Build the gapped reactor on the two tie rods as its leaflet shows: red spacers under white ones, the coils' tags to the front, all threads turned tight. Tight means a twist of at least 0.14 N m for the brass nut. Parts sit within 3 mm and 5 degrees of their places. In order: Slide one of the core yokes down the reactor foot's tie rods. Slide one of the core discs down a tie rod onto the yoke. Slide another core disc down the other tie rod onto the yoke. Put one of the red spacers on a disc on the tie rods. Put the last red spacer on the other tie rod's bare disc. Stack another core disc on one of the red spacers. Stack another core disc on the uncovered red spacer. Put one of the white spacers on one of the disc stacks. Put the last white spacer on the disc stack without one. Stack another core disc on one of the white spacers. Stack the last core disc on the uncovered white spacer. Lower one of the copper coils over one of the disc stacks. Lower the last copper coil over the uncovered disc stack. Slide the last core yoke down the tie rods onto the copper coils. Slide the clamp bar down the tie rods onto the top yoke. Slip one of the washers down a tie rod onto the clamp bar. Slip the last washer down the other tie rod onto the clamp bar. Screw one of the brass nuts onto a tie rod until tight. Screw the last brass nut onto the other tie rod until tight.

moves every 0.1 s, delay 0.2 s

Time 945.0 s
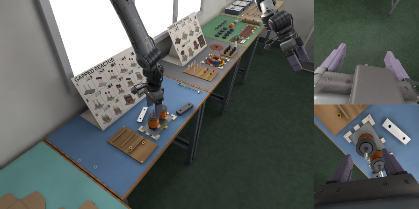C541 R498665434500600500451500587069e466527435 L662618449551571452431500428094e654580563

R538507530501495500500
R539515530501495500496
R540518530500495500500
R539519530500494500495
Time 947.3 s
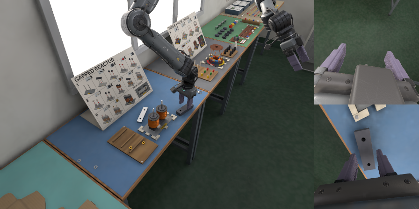C541 R540691466500600500434499575046e482570450 L662618449551571452431501428094e654580563

R499505499
hold
hold
R500500501499500500479
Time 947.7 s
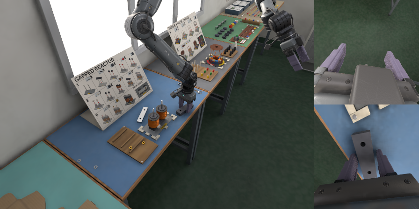C541 R540697466500600500434500575046e484574452 L662618449551571452431501428094e654580563

hold
hold
hold
hold
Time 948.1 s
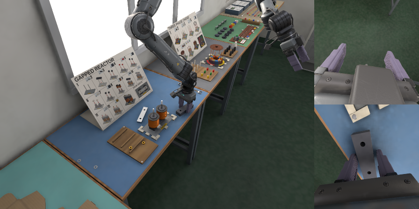C541 R540697466500600499434500575046e484574453 L662618449551571452431501428094e654580563

R500500500
R500499500
R500491500
R500481500
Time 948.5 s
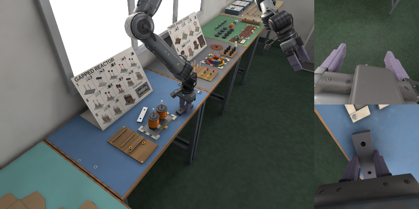C541 R540697466500600499434500575034e484574453 L662618449551571452431501428094e654580563

R500469499
R500459499
R500454499
R498454498
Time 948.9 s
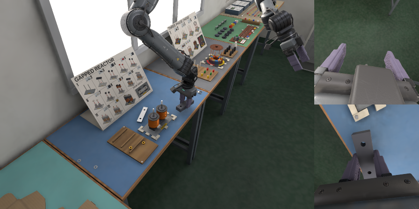C541 R540689466500600499434500575034e481570450 L662618449551571452431501428094e654580563

R493456495501499500500
R486459490501497500500
R475468482500496500500
R466478477500495500500
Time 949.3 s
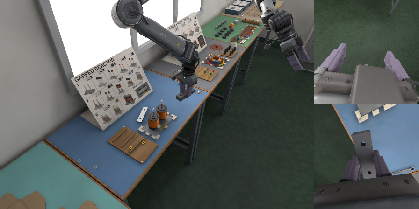C541 R538667464500600500433500574034e475558444 L662618449551571452431501428094e654580563

R461488474500493500500
R459495472500493500500
R457498471500493500500
R458498471500493500500
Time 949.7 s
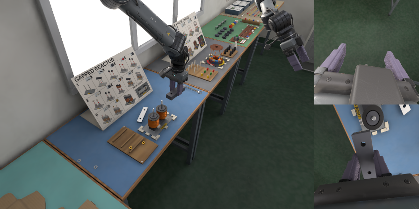C541 R522658454500600500426500568034e468539437 L662618449551571452431500428094e654580563

R464499474500494500500
R471500480500495500500
R482504489
R492507495499499500500
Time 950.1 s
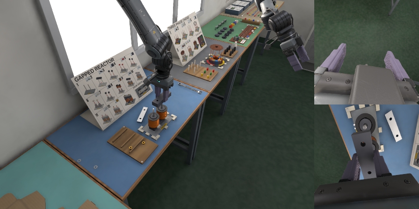C541 R505658442500600500420500560034e466524434 L662618449551571452431500428094e654580563

R498505499
R499501500
hold
hold
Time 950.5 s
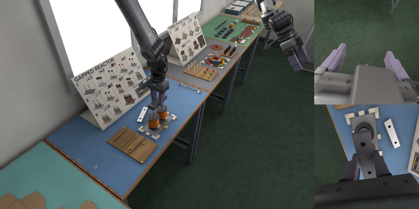C541 R501661441500600500419500559034e466523434 L662618449551571452431501428094e654580563

R500503499
R500507498
R500510499
R500513500
